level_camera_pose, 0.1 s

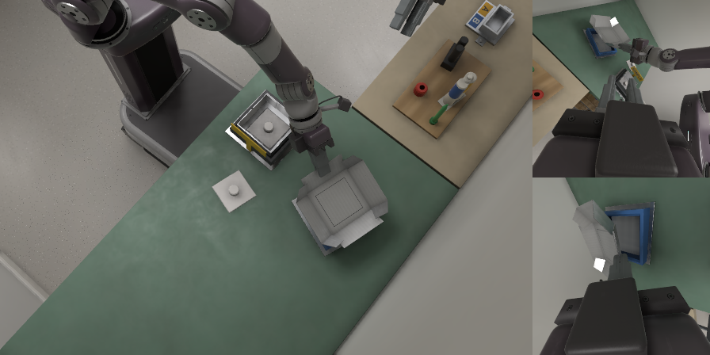R 149 1185 345, 32 75 -58, -43 66 61, 0. L 303 1018 606, -44 47 -76, -84 -53 15, 22. Base. Camera 1314, 2 96 26, 100 -2 0
R537796336532575442457566561000 L576755402456547424416447515022 B500500500

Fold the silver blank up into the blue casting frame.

R537800335532575442464566565000
